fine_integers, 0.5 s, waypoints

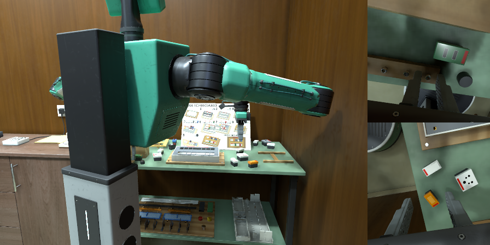R 552 -226 157, 0 0 -100, 94 34 0, 52. L 356 295 31, -1 1 -100, 33 -95 -1, 23. Base. Camera -608 -531 459, 87 46 -20, 46 -89 -2
55190,-22575,15702,18035,25723,-51,5229,35602,29450,3150,-30915,-5185,81,2347,0,0,0

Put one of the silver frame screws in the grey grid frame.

55169,-22558,15721,18037,25714,-46,5229,35584,29471,2513,-30925,-5189,49,47,-4,-2,-3
